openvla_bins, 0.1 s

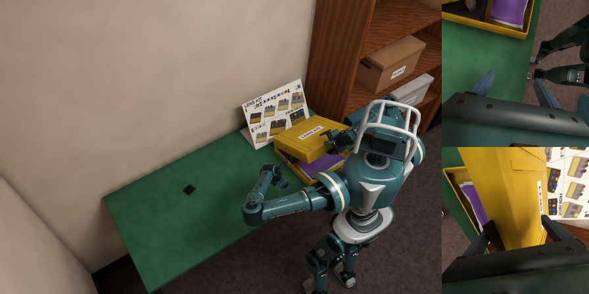R 569 -17 1984, -25 14 96, -46 -89 1, 104. L 327 186 1916, 46 36 81, 52 63 -58, 80. Base. Camera 1764, -7 -64 -77

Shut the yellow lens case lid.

130 133 130 129 128 128 248 128 128 128 128 128 128 186 128 128 128
